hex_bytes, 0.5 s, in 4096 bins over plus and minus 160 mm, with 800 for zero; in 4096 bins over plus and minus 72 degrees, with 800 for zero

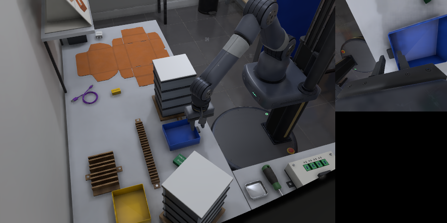R 123 924 718, 1 100 0, -95 0 -30, 36. Base. Camera 969, 0 76 66, 100 1 0

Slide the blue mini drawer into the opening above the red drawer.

8037FB8E2800800800ABF800800800
